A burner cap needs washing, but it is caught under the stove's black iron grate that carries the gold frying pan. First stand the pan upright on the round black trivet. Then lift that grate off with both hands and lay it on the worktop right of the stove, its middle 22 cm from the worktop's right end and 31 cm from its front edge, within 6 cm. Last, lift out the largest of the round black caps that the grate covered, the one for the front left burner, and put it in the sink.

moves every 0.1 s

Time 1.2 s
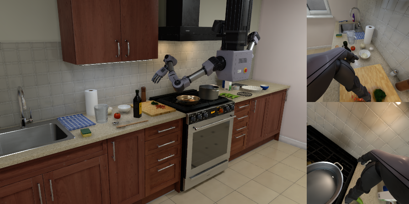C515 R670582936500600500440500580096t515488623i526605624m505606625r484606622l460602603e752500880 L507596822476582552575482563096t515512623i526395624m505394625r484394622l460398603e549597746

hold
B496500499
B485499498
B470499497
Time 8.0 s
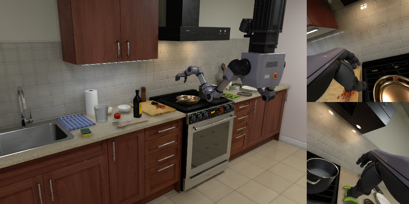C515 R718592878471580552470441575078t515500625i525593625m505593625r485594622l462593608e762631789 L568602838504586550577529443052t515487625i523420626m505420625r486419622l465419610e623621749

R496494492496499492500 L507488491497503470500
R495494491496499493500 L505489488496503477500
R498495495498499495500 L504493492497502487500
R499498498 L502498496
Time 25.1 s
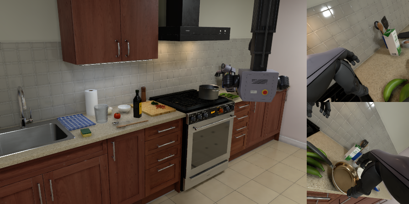C515 R779619936503592540472463589078t515500625i525593625m505593625r485594622l462593608e770631835 L696619958503592539528537411077t515499624i525407625m505407625r485407622l462407608e694624849

B465559500
B463562500
B462564500
B462565500
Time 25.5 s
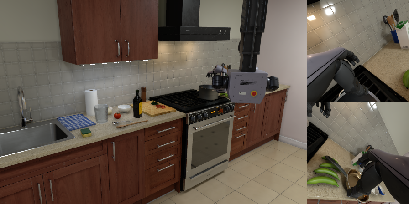C515 R751620925503592540472463589078t515500625i525593625m505593625r485594622l462593608e743631824 L668619947503592539528537411077t515499624i525407625m505407625r485407622l462407608e667624838

B461566500
B459568500
B458569501
B459568501
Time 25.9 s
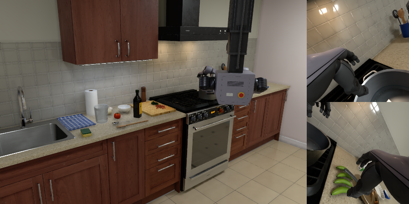C515 R720620912503592540472463588078t515500625i525593625m505593625r485594622l462593608e713631812 L637619934503592539528537411077t515499624i525407625m505407625r485407622l462407608e637624826

B460567500
B460568499
B460567500
B461566500
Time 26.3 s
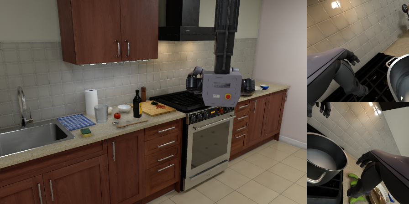C515 R695619902503592540472463588078t515500625i525593625m505593625r485594622l462593608e683631800 L612619924503592539528537411077t515499624i525407625m505407625r485407622l462407608e607624814

B462564500
B463562500
B464560500
B465558500
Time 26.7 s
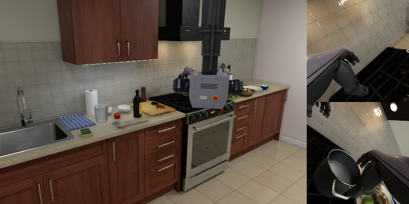C515 R664620890503592540472463588078t515500625i525593625m505593625r485594622l462593608e656631789 L581619912503592539528537411077t515499624i525407625m505407625r485407622l462407608e580624803

B467555500
B469553500
B472548500
B473545500
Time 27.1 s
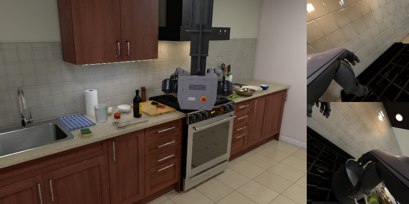C515 R641619881504592540472463588078t515500625i525593625m505593625r485594622l462593608e633631779 L558619903503592539528537411077t515499624i525407625m505407625r485407622l462407608e556624793

B475541500
B477537500
B480533500
B483529500
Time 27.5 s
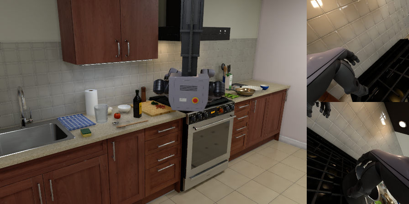C515 R625620874503592540472463588078t515500625i525593625m505593625r485594622l462593608e616631772 L542619896503592539528537411077t515499624i525407625m505407625r485407622l462407608e540624786

B486524500
B488520500
B491515501
B494510500
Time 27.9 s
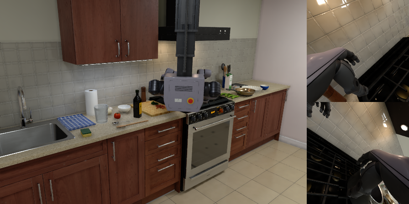C515 R617619871503592540472463588078t515500625i525593625m505593625r485594622l462593608e606631769 L534619893503592539528537411077t515499624i525407625m505407625r485407622l462407608e530624783

B497505500
hold
hold
hold
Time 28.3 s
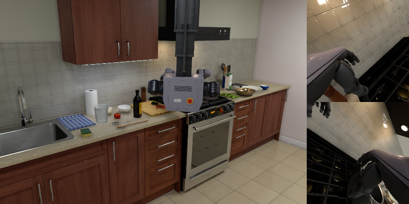C515 R616619870503592540472463588078t515500625i525593625m505593625r485594622l462593608e605631768 L533619892503592539528537411077t515499624i525407625m505407625r485407622l462407608e529624782

hold
R496509501499497497500 L503509500499497497500
R491520503498495493500 L507520501498495493500
R487531504497492489500 L511531501496492490500
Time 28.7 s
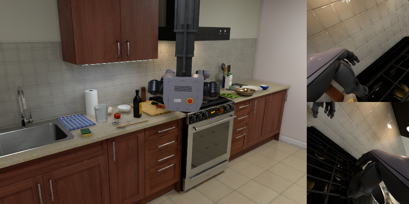C515 R614625871507592538466466588078t515500625i525593625m505593625r485594622l462593608e604632768 L535624892507592538535533412077t515499624i525407625m505407625r485407622l462407608e529625782

R484535505497491487500 L512535501495491488500
R483538506497489485500 L513538501495490486500
R483540505497489485500 L513540501496489486500
R482544505496489485500 L514544501495489486500
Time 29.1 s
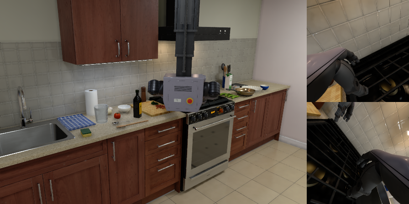C515 R609638873519591536449477583078t515500625i525593625m505593625r485594622l462593608e599634766 L540637893518592533550521416077t515499624i525407625m505407625r485407622l462407608e530626780

R484545505497490486500 L513546501495490487500
R487548505498492489500 L510548502497493490500
R491552503498495493500 L506551501498495493500
R495549500499497496500 L503548499
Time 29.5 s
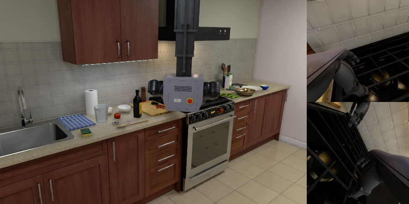C515 R604660875530589535437491577078t515500625i525593625m505593625r485594622l462593608e595636764 L545660893528591531562507422077t515499624i525407625m505407625r485407622l462407608e530628779

R498542500 L501541500
R500532500 L501531500500500500500
R501522500 L500523500
R500511500 L500511500
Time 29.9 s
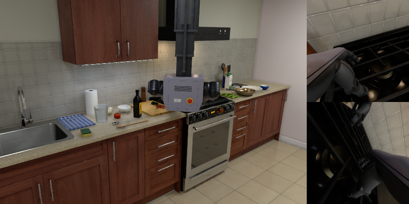C515 R603672875530589535436491577078t515500625i525593625m505593625r485594622l462593608e595640762 L545671893529591531562507422077t515499624i525407625m505407625r485407622l462407608e529630779

hold
hold
L500500500
Rt500501500i500497500m500498500r500498500 Lt500496500i500502500m500502500r500501500l500501501
R500500500t500504500i499494500m500495500r500495500l500498501 Lt500493500i499506500m500505500r500504500l501504502
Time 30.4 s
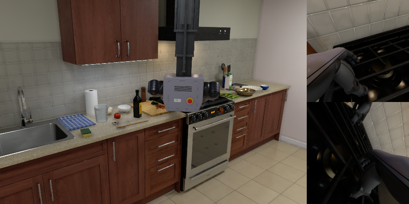C515 R603673875530589536436491577078t515500625i525593625m505593625r485593622l462593608e595640762 L545672893529591531562507422077t515499624i525407625m505407625r485407622l462408608e529630779

Ri499494500m500495500 Lm500505500l501503501
Rt500504500i499494500m500495500r500495500l501497501 Lt500494500i499506500m500505500r500504500l501504501
Rt500504500i499494500m500495500r500495500l501496501 Lt500494500i499505500m500505500r500504500l500498499
Rt500504500i499494500m500495500r500495500 Li499505500m500505500r500504500
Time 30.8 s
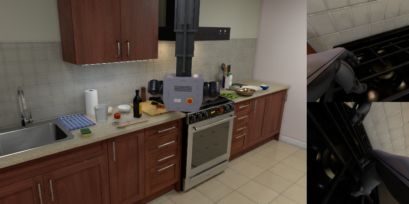C515 R603673875530589536436491577066t515505625i524585625m505586625r486587622l463589609e595640762 L545672893529591531562507422062t515491624i524415625m505413625r486412622l463412609e529630779

Rt500504500i499495500m500495500r500495500l501495500 Lt500495500i499505500m500505500r500504500
Rt500504500i499495500m500495500r500495500l501494500 Lt500501500i500505500m500505500r500505500
Rt500504500i500495500m500495500r500495500l501495500 Li500505500m500505500r500505500
Rt500504500i500495500m500495500r500495500l501495500 Li500505500m500505500r500505500
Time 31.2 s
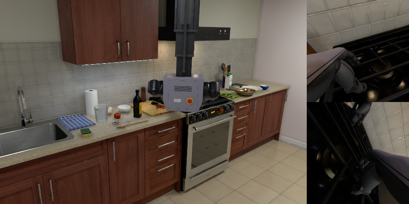C515 R603673875530589536436491577054t515510625i523577625m505580625r486580622l465582609e595640762 L545672893529591531562507422054t514490624i523421625m505420625r486418622l463410609e529630779

Rt500504500i500495500m500499500r500495500l501495500 Li500501500m500505500r500505500
Rt500504500i500496500m500501500r500500499l501495500 Li500499500m500505500r500505500
Rt500504500i500501500m500501500r500501500l501495500 Li500499500m500504500r500505500
Rt500505500l501495500 Lm500505500r500505500
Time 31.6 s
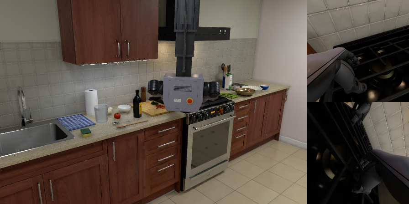C515 R603673875530589536436491577049t515514625i523576625m505580626r486580622l466575609e595640762 L545672893529591531562507422053t514491624i523420625m505425625r487424622l463410609e529630779

Rt500505500i500497500m500498500r500499500 Lt501487499i500506499m500502499r500505500l499500500
Rt501517497i499488498m500494499r500497500 Lt502475497i499513499m500505499l500501500
Rt502528493i499482496m500490498r500495499 Lt503466493i499518497m500507498
Rt502530492i499481496m500490498r500495499 Lm500508498l500502501
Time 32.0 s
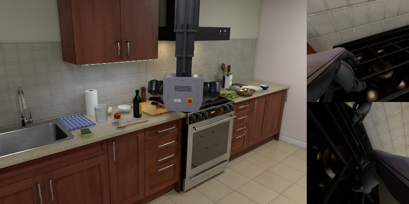C515 R603673875530589536436491577042t516519624i523574625m505579625r486580621l467573609e595640762 L545672893529591530562507422046t514486624i523422625m505426625r487428622l463411609e529630779

R501498500t502530492i498481496m500488497r500494499l500499500 L501499500t503467492i498520496m500510497r500502500
R500492500m500488497l501497500 L501493500r500503500
R500483500 L500485500l500504501
R500470501 L500471501r500505499l500504501
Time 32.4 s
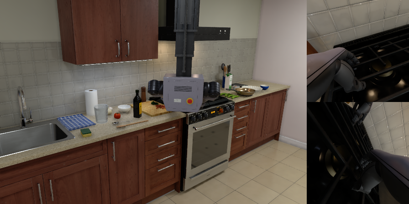C515 R603673874530589535436492577042t516519624i523573625m505578625r486580621l467570609e595640762 L545672892529591530562506422046t514485624i523422625m505427625r487429622l463412609e529631779

R500455505t502530491i499483496m500490497r500496500 L500456505
R500439507 L500442509
R499436507 L499436506
R499442503 L499439502
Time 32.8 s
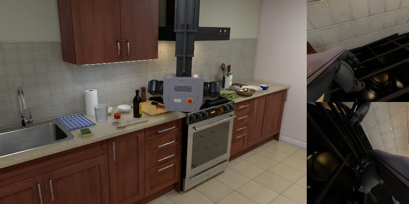C515 R603655874530588536436491577033t518525622i523571624m505573624r486580622l467570609e594635765 L545655892529591530562506422045t512485624i523422625m505428625r487430622l464414610e531628780

R499448501t500524493i499484496m500495499r500495499 L499441500500499500500
R500448501499499500500 L498445498500498500500t505469492m500505499l500501500
R500448500499497500500 L496447493501496500500
R499452496499495500500 L494451484501494501500
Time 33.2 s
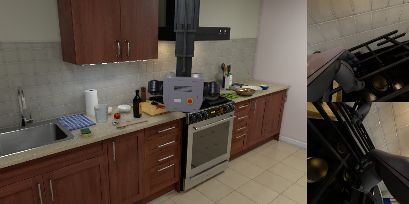C515 R603634873529588537433490574035t519523623i523572624m505573624r486581621l467570609e595628769 L544633889528591532565506424041t512483624i523423625m505432624r487431622l464414610e532622781

R499458492499493500500 L494457477501492501500
R499467490498492500500 L493465471500491500500
R498473490499491500500 L493473471500491500500
R499484495 L494482482500494500500
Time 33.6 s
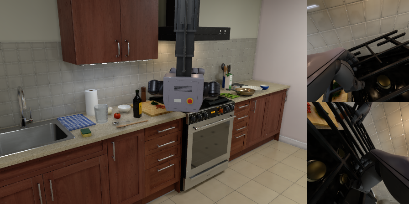C515 R601623868524588541425490565035t519523623i523572624m505573624r486581621l467570609e596625770 L541623877524591535573506432041t512483624i523424625m505432624r487431622l464414610e537625778

R500490499
Rt498526492m500496499r500495500
hold
hold
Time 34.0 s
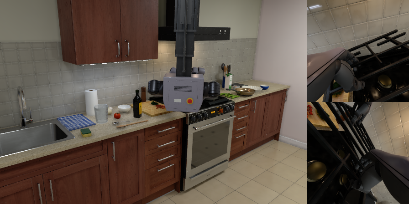C515 R601623868524588541425490565035t519523623i523572624m505573625r486581622l467571609e596625770 L541622876524591534574506433041t512483624i523424625m505432624r487431622l464414610e538626777

B502498499
B507495497
B512490495
B517486493
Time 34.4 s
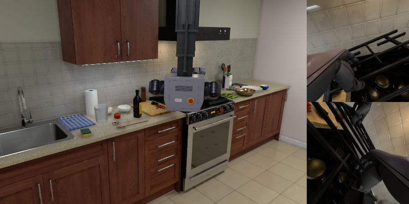C515 R606623870524588541425490566035t519523623i523572624m505573625r486581622l467571609e599625772 L546622879524591534574506432041t512483624i523424625m505432624r487431622l464414610e540626779

B522483492
B527479490
B531475488
B535472486
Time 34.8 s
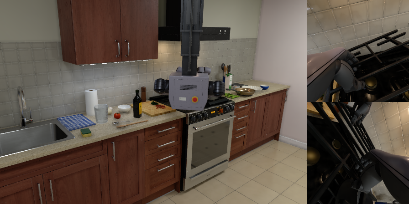C515 R619623877525588540427490568035t519523623i523572624m505573625r486581622l467571609e611625779 L559622887525591534572506431041t512483624i523424625m505432624r487431622l464414610e553626788

B540468484
B544465482
B547462481
B549460480
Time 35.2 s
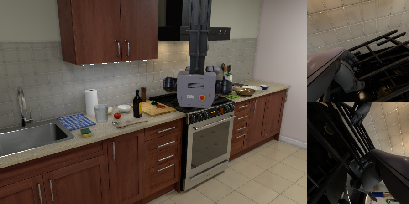C515 R645623889527588539430490571035t519523623i523572624m505573625r486581622l467571609e632625791 L586622902526591532568506427041t512483624i523424625m505432624r487431622l464414610e574626803

B552458480
B555456478
B558453477
B558453477
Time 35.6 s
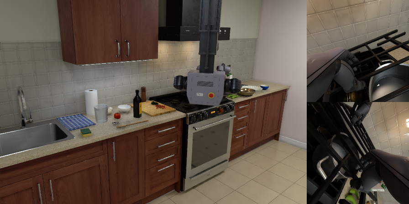C515 R683623903530588537436490576035t518523623i523572624m505573625r486581622l467571609e659625805 L625622920529591531563506423041t512483624i523424625m505432624r487431622l464414610e602626820

B560451476
B560451476
B561450475
B562450475
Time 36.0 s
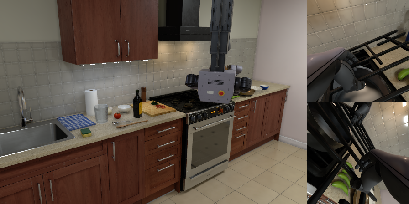C515 R721623914532588535441490580035t519523623i523572624m505573625r486581622l467571609e691625818 L664622936531591528558506418041t512483624i523424625m505432624r487431622l464414610e635626837

B560451476
B559452477
B559452477
B558453477
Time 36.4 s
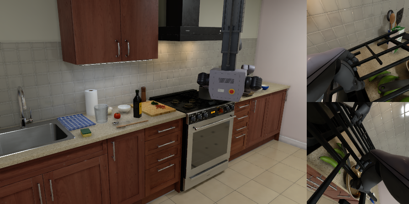C515 R760623923534588532446490584035t519523623i523572624m505573625r486581622l467571609e723625830 L704623948532591526552506415041t512483624i523424625m505432624r487431622l464414610e668626852

B554456478
B551458479
R499496501498500501500 B550460480
B547463482
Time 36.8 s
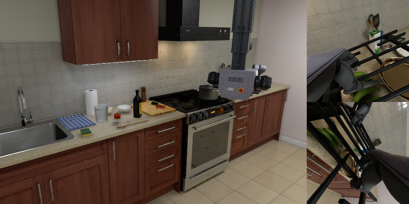C515 R794623929536588530451490587035t518523623i523572624m505573625r486581622l467571609e752625837 L740622957534591524547506412041t512483624i523424625m505432624r487431622l464414610e699626863

B542466483
B539468484
B535472486
B531476488
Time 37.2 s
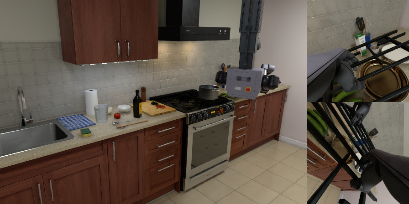C515 R818623931537588528455490589035t518523623i523572624m505573625r486581622l467571609e774624842 L766622961535591523543506410041t512483624i523424625m505432624r487431622l464414610e722626870

B527479490
B522482491
B516487493
B511491495
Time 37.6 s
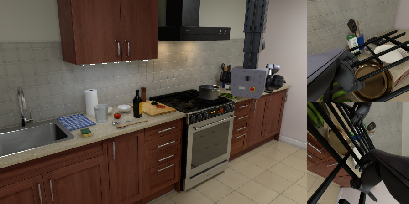C515 R832623932538588528457490590035t518523623i523572624m505573625r486581622l467571609e787624844 L780622964536591522541506409041t512483624i523424625m505432624r487431622l464414610e736626874

B506495498
B504498499
B505500500
B509501500
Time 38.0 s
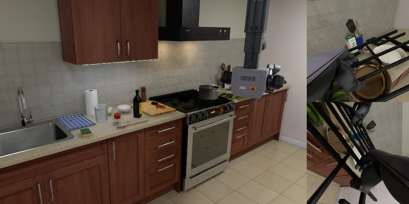C515 R834623933538588527457490590035t518523623i523572624m505573625r486581622l467571609e789624845 L782623965535591522541506409041t512483624i523423625m505432624r487431622l464414610e738626875

B515501501
B522501500
B528501500
B532501501
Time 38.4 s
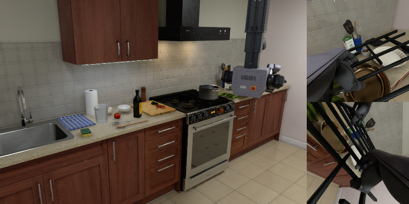C515 R838623941538588528457490590035t518523623i523572624m505573625r486581622l467571609e793624852 L786623973536591522541506409041t512483624i523424625m505432624r487431622l464414610e742626882

B538501501
B542502501
B547502501
B552502501
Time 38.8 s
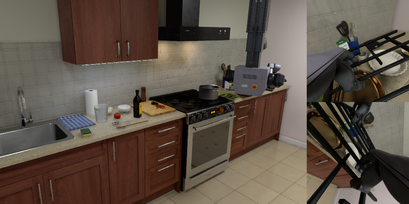C515 R845623954538588528457490590035t518523623i523572624m505573625r486581622l467571609e801624867 L793623986535591522541506409041t512483624i523424625m505432624r487431622l464414610e750626897

B555502501
B560503501
B563503501
B566503502
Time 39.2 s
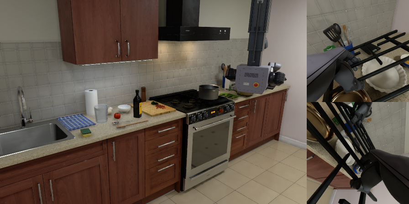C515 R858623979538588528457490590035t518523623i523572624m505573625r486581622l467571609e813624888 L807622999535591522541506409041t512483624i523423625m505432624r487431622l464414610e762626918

B568503502
B573503502
B575503501
B576503501
